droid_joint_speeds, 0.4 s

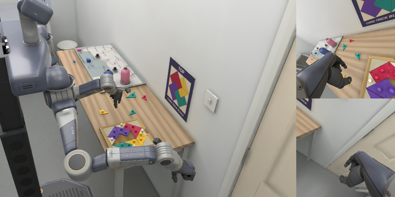R joints 87 69 -79 71 80 -58 -23, 476 -559 143, 0 0 -100, 100 0 0, 18, tips 15 24 125, 15 70 126, 7 43 74, -10 40 66, -22 39 60. L joints -51 27 8 96 -46 -115 68, 424 27 138, 0 0 -100, -68 -73 0, 17, tips 15 -24 125, 15 -69 125, 6 -44 74, -10 -40 66, -21 -39 60. Torso joints 661. Base. Camera -54 -1153 1094, 40 71 -58, 89 -44 8

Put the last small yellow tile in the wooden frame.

[0.00, 0.00, 0.00, 0.00, 0.00, 0.00, 0.00, 0.82, 0.000, 0.000, 0.000, 0.000, 0.000, 0.000, 0.000, 0.000, 0.000, 0.000, 0.000, 0.000, 0.000, 0.000, 0.000, -0.56, -0.19, 0.89, 0.10, -0.30, 0.01, 0.36, 0.82, 0.000, 0.000, 0.000, 0.000, 0.000, 0.000, 0.000, 0.000, 0.000, 0.000, 0.000, 0.000, 0.000, 0.000, 0.000, 0.001, 0.000, 0.000, 0.000]
